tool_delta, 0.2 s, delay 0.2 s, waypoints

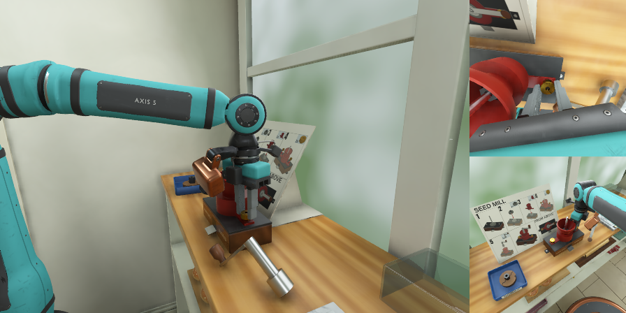R 20 250 529, 0 100 0, 66 0 -75, 27. Camera 334, -1 22 98, 100 3 0

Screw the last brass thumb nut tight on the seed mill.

R502500500501500424509
